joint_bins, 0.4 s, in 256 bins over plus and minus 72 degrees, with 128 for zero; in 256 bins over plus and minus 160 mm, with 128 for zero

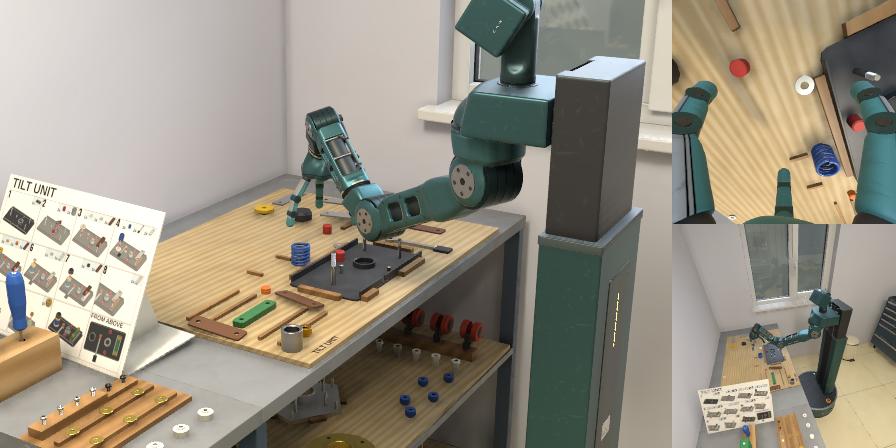R joints 24 56 77 -19 -97 -158, 594 -269 867, 0 0 -100, -58 81 0, 148, tips 0 -85 152, 73 42 152, -73 42 153. Torso joints 469. Base. Camera -614 1667 1629, 49 -81 -33, -86 -52 0

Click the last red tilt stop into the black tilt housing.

133 139 101 126 142 136 209 128 140 128 116 121 128 139 122 128 128 128 128 128
